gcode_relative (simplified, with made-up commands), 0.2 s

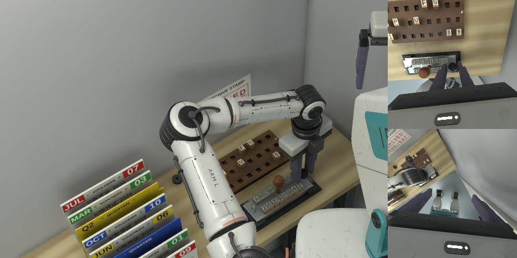R 439 -32 1188, 0 0 -100, 0 -100 0, 128. L 463 136 839, 0 0 -100, 70 -72 0, 34. Camera -490 201 2149, 63 13 -76, 10 -99 -9

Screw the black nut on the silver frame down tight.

T2 G91 G1 X-0.4 Y-0.1 Z0.0 A0.1 B0.0 C7.4 S0.3
